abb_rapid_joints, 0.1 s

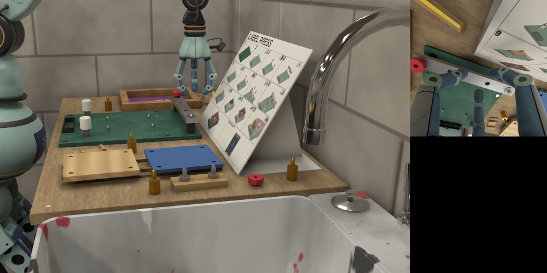R joints 9 26 97 1 50 89, 494 -75 107, 0 0 -100, -15 -99 0, 44, tips 0 -30 147, 26 14 146, -26 16 146. Torso joints 268. Base. Camera 240 -1379 391, 20 93 -30, 98 -21 1
MoveAbsJ [8.5,25.5,96.6,1.3,49.8,89.2], vmax, fine, tool0;
g_MoveTo 44.1;
Set_thumb [0.0,-30.1,146.9];
Set_index [26.3,14.5,146.1];
Set_middle [-25.6,15.6,146.5];
Set_torso [268.2];
Set_base [0.0,0.0,0.0];

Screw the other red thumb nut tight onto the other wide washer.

MoveAbsJ [8.7,25.6,96.5,1.5,49.8,89.0], vmax, fine, tool0;
g_MoveTo 43.7;
Set_thumb [0.0,-30.0,146.9];
Set_index [26.7,15.0,146.3];
Set_middle [-25.1,15.1,146.7];
Set_base [-1.9,-15.3,0.0];
